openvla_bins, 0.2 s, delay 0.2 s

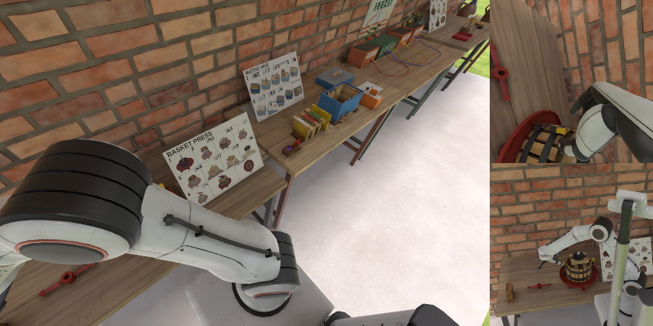R -525 200 666, 33 9 94, -86 -39 34, 40, tips 21 24 177, 21 109 178, 9 62 105, -14 57 94, -30 55 85. Base. Camera 862, 0 -63 -77

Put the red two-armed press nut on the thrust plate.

108 159 132 132 125 121 75 128 128 128 128 128 128 128 128 128 128 128 128 128 128 128 128 128 128
